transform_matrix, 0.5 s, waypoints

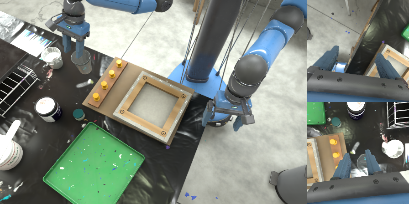R 368 -625 194, 30 -19 -94, -34 -94 9, 39. L 588 -93 180, 29 -5 -96, -4 -100 4, 94. Camera 867 -315 836, -45 0 -89, -9 99 4
right matrix: 0.894 -0.336 0.296 0.368 -0.288 -0.938 -0.193 -0.625 0.342 0.087 -0.936 0.194; gripper: 0.039
left matrix: 0.957 -0.040 0.287 0.588 -0.025 -0.998 -0.055 -0.093 0.288 0.045 -0.956 0.180; gripper: 0.094

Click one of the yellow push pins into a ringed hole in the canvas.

right matrix: 0.818 -0.309 0.486 0.461 -0.266 -0.951 -0.157 -0.549 0.511 -0.001 -0.860 0.079
left matrix: 0.944 -0.087 0.317 0.580 -0.069 -0.995 -0.066 -0.104 0.322 0.041 -0.946 0.161
